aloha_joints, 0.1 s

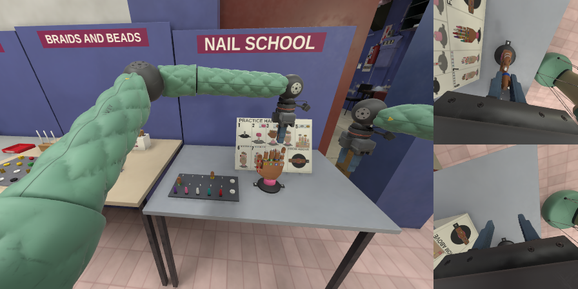R joints 107 47 -101 98 -79 90 -56, 811 -265 181, 0 0 -100, -97 -25 0, 53. L joints 115 23 -105 90 113 -86 -12, 803 -8 253, 0 0 -100, -96 -27 0, 17. Torso joints 488. Camera 144 31 521, 84 32 -44, 35 -94 0
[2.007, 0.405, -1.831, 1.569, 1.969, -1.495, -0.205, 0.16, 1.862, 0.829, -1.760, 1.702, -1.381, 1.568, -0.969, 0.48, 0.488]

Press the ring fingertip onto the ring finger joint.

[2.007, 0.404, -1.831, 1.569, 1.969, -1.495, -0.205, 0.00, 1.862, 0.829, -1.760, 1.702, -1.381, 1.568, -0.969, 0.48, 0.488]
